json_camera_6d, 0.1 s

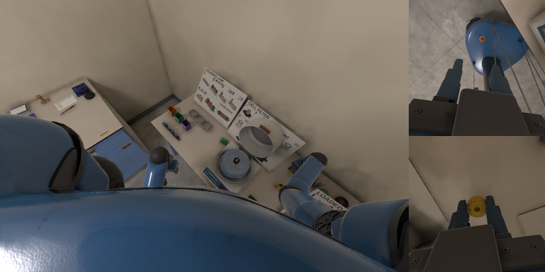R 581 225 894, 0 47 88, 55 74 -39, 29. L -176 184 733, 0 47 88, 99 13 -7, 44. Base. Camera 954, 0 -47 -88
{"right": {"position": [0.581, 0.225, 0.894], "rotation": [0.836, -0.487, 0.253, 0.549, 0.738, -0.393], "gripper": 0.029}, "left": {"position": [-0.176, 0.184, 0.733], "rotation": [0.145, -0.871, 0.469, 0.989, 0.128, -0.068], "gripper": 0.044}, "base": [0.000, 0.000, 0.000]}

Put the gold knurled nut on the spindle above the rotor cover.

{"right": {"position": [0.581, 0.206, 0.859], "rotation": [0.836, -0.486, 0.256, 0.549, 0.738, -0.393], "gripper": 0.000}, "left": {"position": [-0.177, 0.184, 0.733], "rotation": [0.145, -0.871, 0.469, 0.989, 0.127, -0.069], "gripper": 0.044}, "base": [0.000, 0.000, 0.000]}
